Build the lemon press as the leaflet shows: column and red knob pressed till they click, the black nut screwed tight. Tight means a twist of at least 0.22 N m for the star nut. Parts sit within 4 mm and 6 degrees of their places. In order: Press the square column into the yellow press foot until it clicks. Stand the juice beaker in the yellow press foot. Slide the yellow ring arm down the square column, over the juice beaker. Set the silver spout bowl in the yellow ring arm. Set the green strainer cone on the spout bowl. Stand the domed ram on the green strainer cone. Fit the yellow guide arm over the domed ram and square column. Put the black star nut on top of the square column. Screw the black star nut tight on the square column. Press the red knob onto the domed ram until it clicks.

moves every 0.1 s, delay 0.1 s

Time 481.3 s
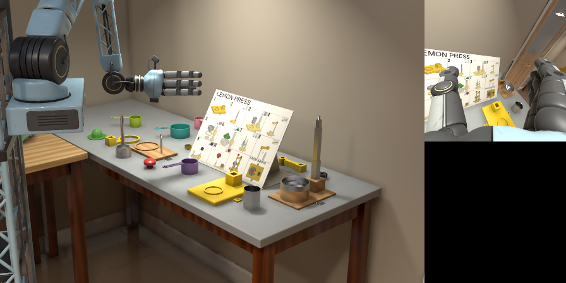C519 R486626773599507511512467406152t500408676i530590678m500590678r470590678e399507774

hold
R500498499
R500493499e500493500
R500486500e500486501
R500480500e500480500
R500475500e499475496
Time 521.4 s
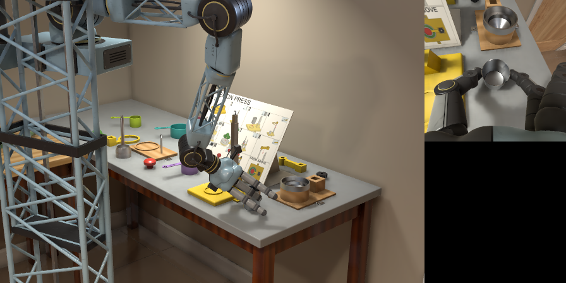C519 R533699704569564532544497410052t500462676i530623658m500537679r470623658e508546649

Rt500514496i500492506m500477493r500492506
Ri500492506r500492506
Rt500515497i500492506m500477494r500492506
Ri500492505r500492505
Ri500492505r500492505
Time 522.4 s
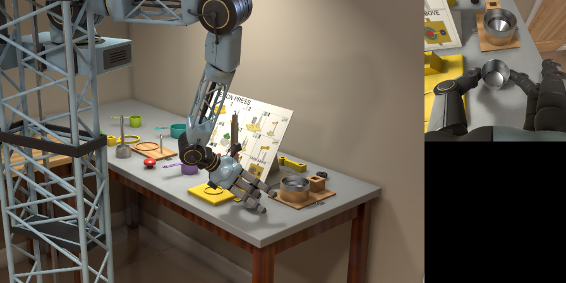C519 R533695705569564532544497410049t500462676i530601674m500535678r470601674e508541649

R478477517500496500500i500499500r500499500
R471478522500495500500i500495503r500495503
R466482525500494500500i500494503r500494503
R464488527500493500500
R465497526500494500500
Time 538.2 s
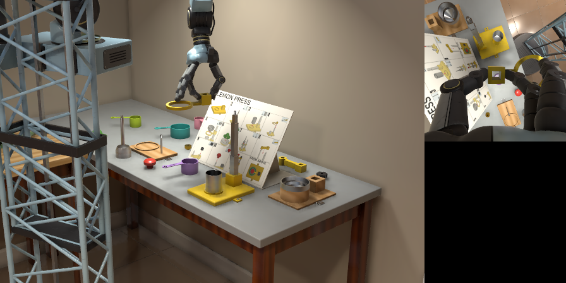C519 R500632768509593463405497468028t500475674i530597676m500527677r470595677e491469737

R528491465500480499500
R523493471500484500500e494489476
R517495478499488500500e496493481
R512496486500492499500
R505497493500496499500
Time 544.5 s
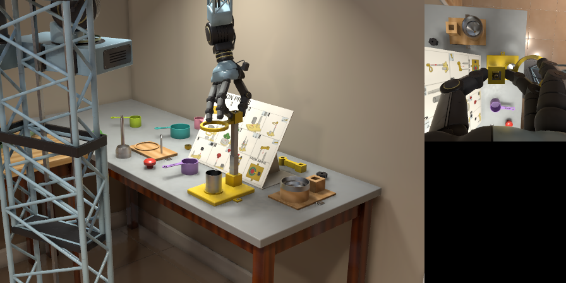C519 R523642744520592467421496439028t500475674i530594677m500527677r470595677e496472721

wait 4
R499500500
R499500501
R499500502
hold
hold
R500499500
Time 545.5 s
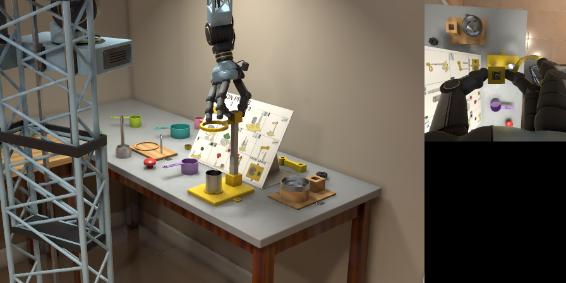C519 R523642745520592467421496439028t500475674i530594677m500527677r470595677e496472721

hold
R501499501t500537481m500440460
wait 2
R500500501
R501500501
hold
R501499501
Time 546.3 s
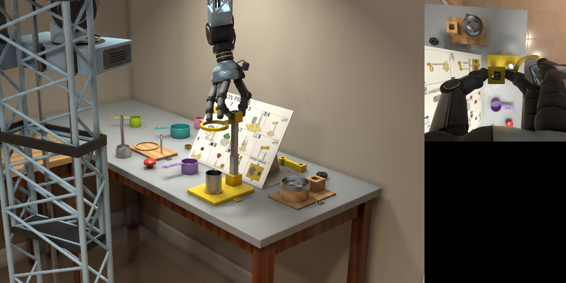C519 R523642745520592467421496439028t500475674i530594677m500527677r470595677e497472721

hold
R502499502
hold
R500499500500500500500
hold
hold
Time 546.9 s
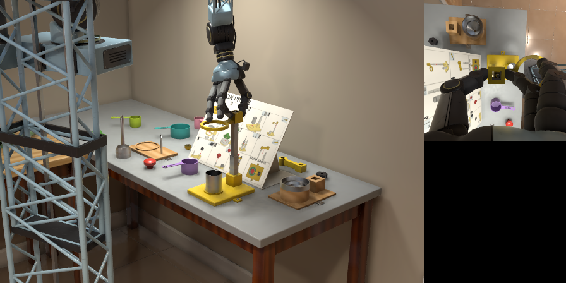C519 R523642745520592467421495439028t500475674i530594677m500527677r470595677e497472721

hold
hold
hold
R499499500
R498499499
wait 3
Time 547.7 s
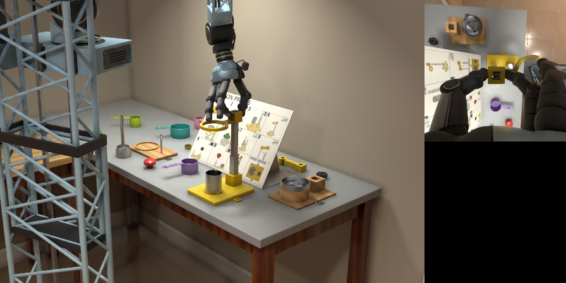C519 R523642745520592467421495439028t500475674i530594677m500527677r470595677e496472721

R500500500
R499501500
R499502500
R500503500
R500503500
R500502500
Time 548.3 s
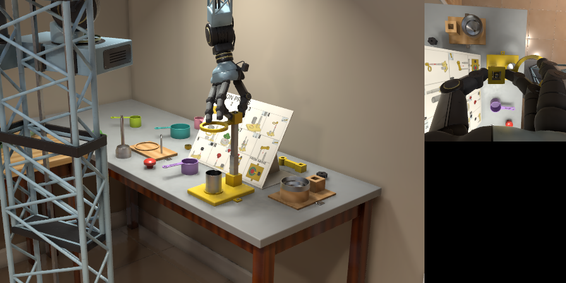C519 R523643745520592467421495439028t500475674i530594677m500527677r470595677e497473722

R500502500
R500502500
hold
hold
hold
R499505500498500499500t500532485i500499500m500445466r500498500
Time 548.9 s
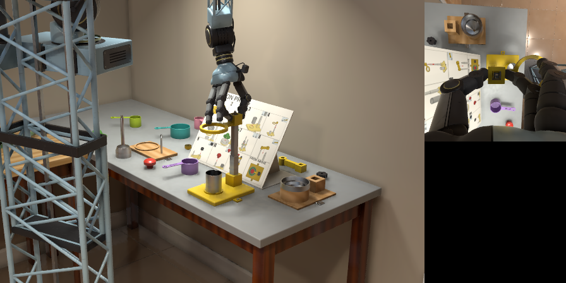C519 R523644745520592467421495439028t500475674i530594677m500527677r470595677e498474722

R499510500496500497500t500527489i500497501m500450473r500497501
R500515501493499494500t500522492i500496501m500457479r500496502
R499518501491499493500t500517494i500495502m500464484r500495502
R499520501490499493500t500512497m500472489e511528534
R500520501490499492500t500508498i500499500m500478492r500499500e511531533
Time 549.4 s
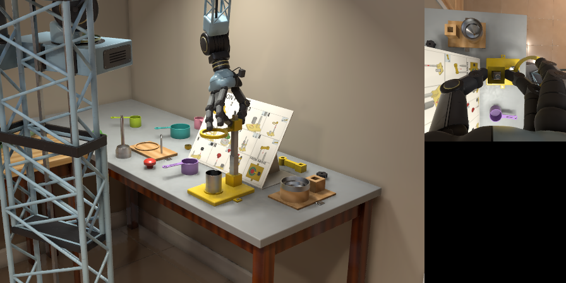C519 R522650745526588460421495439029t500474675i530591678m500527677r470591678e501480732

R500520501491500492500t500507498i500503499m500480493r500503499
R499519501491500493500t500507498i500504498m500482494r500504498
R500519501492499494500t500506498i500504498m500483494r500504498
R500518501495499496500i500503499m500485495
R500521500497500498500r500502499
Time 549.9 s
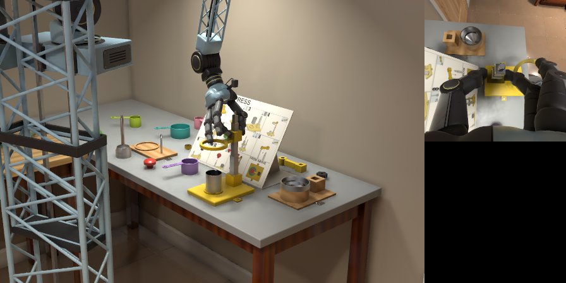C519 R522661745537575446421495439031t500473676i530592677m500527677r470592677e506499751

R501525500499500499500m500486496e509526507
R501523501t500506498r500501500
R501517500
R501510500
R501506500
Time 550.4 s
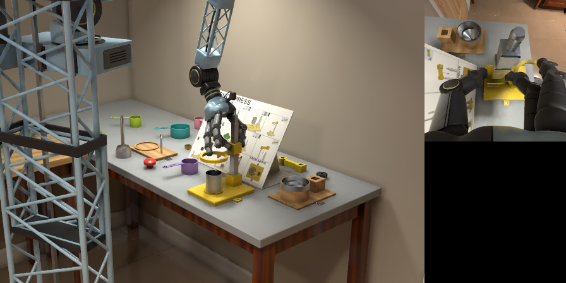C519 R522671745538574445421495439031t500473675i530594677m500527677r470594676e509508754

Rm500487496
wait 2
Rt500503499m500493498
R501498500t500499500m500499500
Rm500501500
Rt500499500
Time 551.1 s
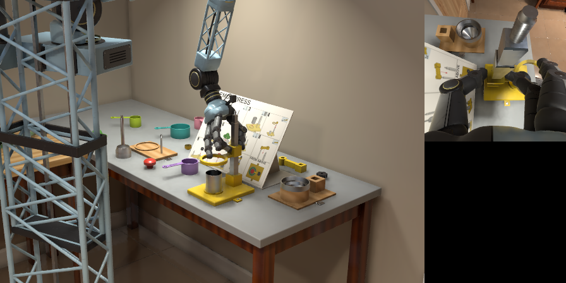C519 R522673745538574445421495439033t500472675i530594677m500528678r470594676e509510754

Rt500499500
Rt500498500m500500499
Rt500494500i500502499m500504500r500502499
Rt500490500i500516492m500509500r500515492
Rt500491500i500523487m500510500r500517491
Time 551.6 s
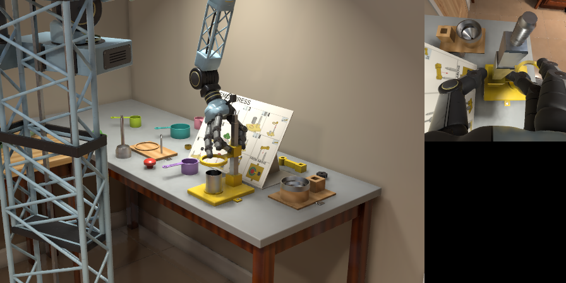C519 R522672745538574445421495439037t500470676i530594677m500531677r470594676e509509754

Rt500493500i500522486m500506500r500520488
R499500500i500515488m500501500r500516489
R496500505i500509492r500513490
R491500511r500509493
R488499514i500507494e497502508
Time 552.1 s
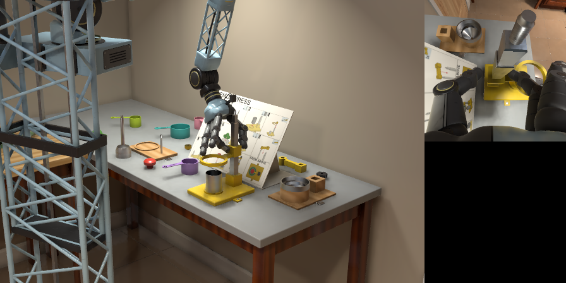C519 R522672746538574445421495439054t500461676i530617664m500538678r470619662e509509755

R488498515e497501508
R490493512i500503497r500501499e496495506
R493486510i500505496e494487503
R495475507e492477498
R496466506i500503497e489469494
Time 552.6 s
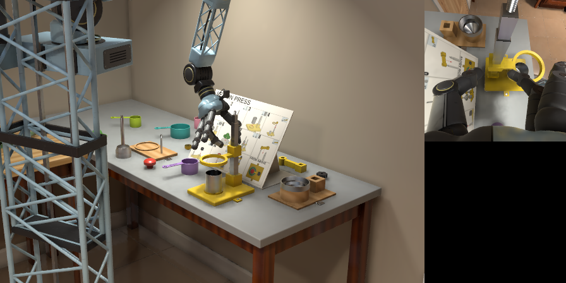C519 R517669753538574445421495439054t500460676i530620661m500538678r470624657e507507759

R497458505i500504496e486461490
R498453503i500504496e483456487
R499449502i500505496e480453484
R501448499e478453481
R503449497i500504496e477455479
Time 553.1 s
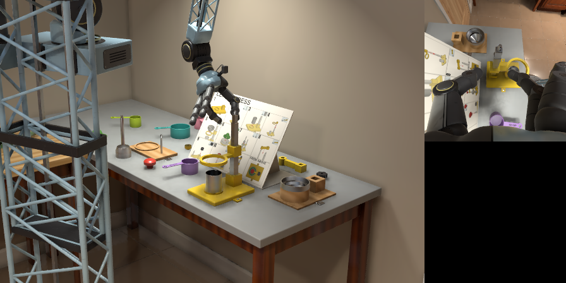C519 R515646755539574445421496439054t500460676i530621660m500538678r470625657e498486753

R504451494i500501499e476458478
R504458493
R504465492
R503474494
R502482496
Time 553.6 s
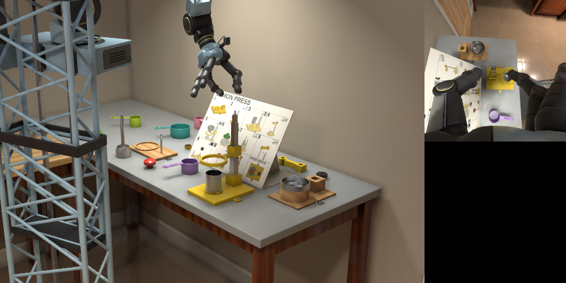C519 R517621752539574445421496439054t500460676i530625657m500538678r470625657e484463741

R501491498
hold
hold
R500500500
hold
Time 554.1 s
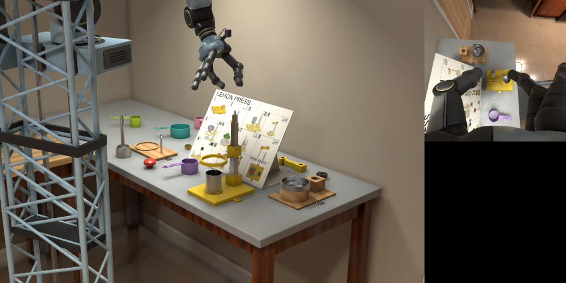C519 R518617751538574445421495439054t500460676i530625657m500538678r470625657e482461740

R500500499501501500500
R499501498501502500500
R498502497502504499500
R497502497503505499500
R497502497503506499500
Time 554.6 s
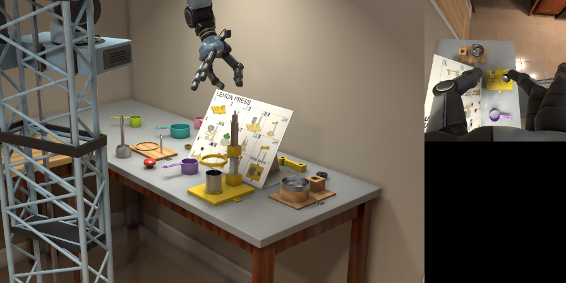C519 R517618750537575445418498442054t500460676i530625657m500538678r470625657e482461739

R497503496504507498500
R496504496505509498500
R495504495506510498500
R495504494506511497500e497496497
R494504494506513497500e497496498
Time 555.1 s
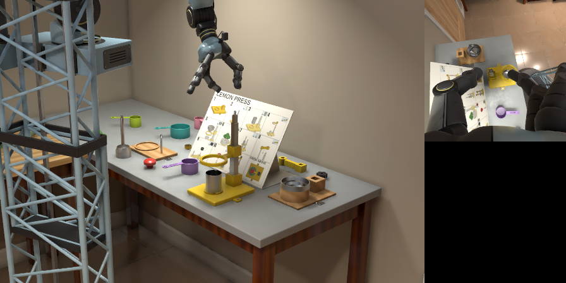C519 R515620749532578446411504454054t500460676i530625657m500538678r470625657e482460738

R494504495507514497500e497496497
R494505494508515497500e498496495
R493505493508517496500e498496494
R493505494508519496500e497497494
R493505495509520495500e497496494
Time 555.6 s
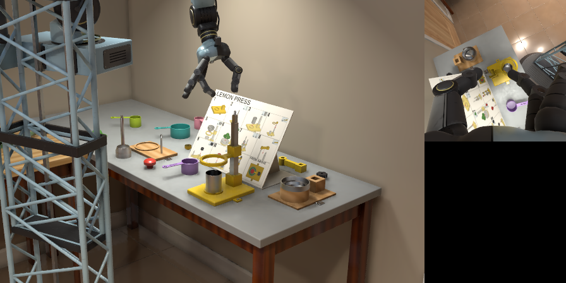C519 R511622745523583449403515481054t500460676i530625657m500538678r470625657e481458736

R493505495509521495500e497495494
R493505495509522495500
R493505496509523495500
R493504497510524494500
R494504497510525494500
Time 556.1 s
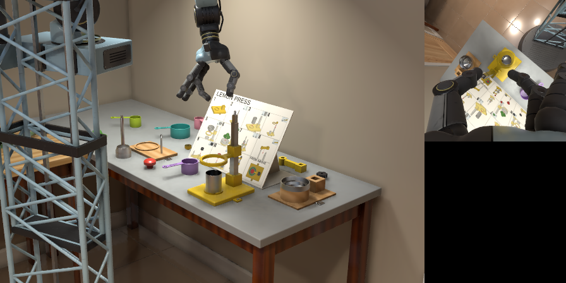C519 R508625743513589456406525523054t500460676i530625657m500538678r470625657e479456733

R495505498510527494500
R496505500510528494500
R497504501510528494500
R498503501510529494500
R499503501510530494500
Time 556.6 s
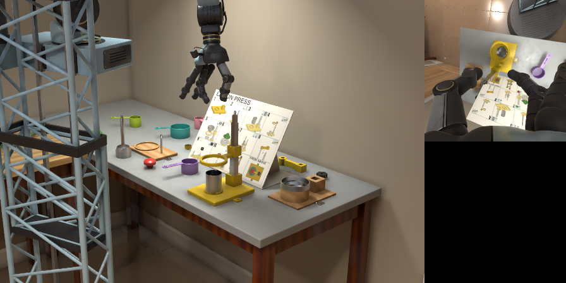C519 R505628743505595469433526570054t500460676i530625657m500538678r470625657e477454729

R500503503511531494500
R502502504511532494500
R503501505511532494500
R505501505511532495500e498497491
R507501506512532495500e499498489
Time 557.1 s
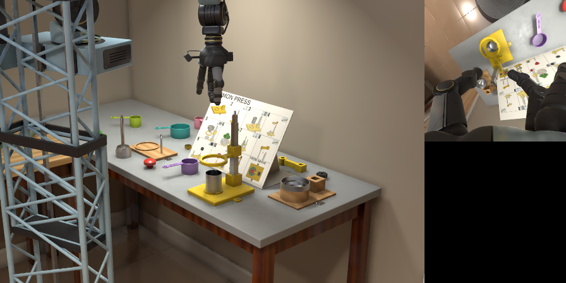C519 R505629745503599486487514598054t500460676i530625657m500538678r470625657e475451727

R509500505512532495500e499498491
R510499505512532495500e498497492
R511498506512532496500
R513497504513533496500
R515496502513533496500
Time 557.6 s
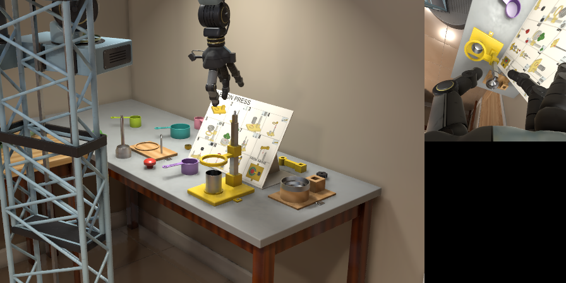C519 R510629748509600504546492588054t500460676i530625657m500538678r470625657e474450723

R516495502513532496500
R517494501513531496500
R518493498513531497500e498498493
R519492496513530497500
R520491496514530497500
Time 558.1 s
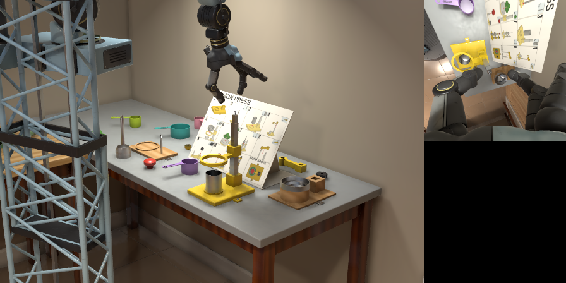C519 R519626749523596518586471543054t500460676i530625657m500538678r470625657e473449720

R520490494514530496500e498498495
R521489492514528496500e497498499
R520488491514527496500e498498498
R519488490514526496500e498498496
R519488487514525496500e498498496
